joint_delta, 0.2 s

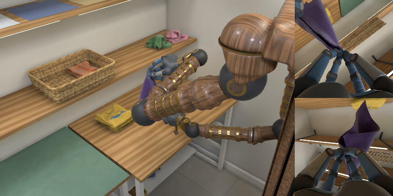R joints 11 -10 -40 94 83 44 -132, 671 -81 267, 96 -27 -5, 22 67 71, 2, tips 0 -10 180, 11 5 179, 0 12 181, -11 -2 183. L joints 13 52 -86 109 -11 -114 -3, 708 -41 474, 83 30 -47, -35 94 -3, 0, tips 0 6 181, 13 -5 179, 3 -13 184, -10 -3 181. Torso joints 580. Base. Camera -210 918 1196, 59 -59 -55, -72 -69 -3

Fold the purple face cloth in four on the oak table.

R493476543515458418529498t500535475i456496462m500451458r550502455 L517501489515508504489500t500463473i457504464m496555455r547502458 B500500500
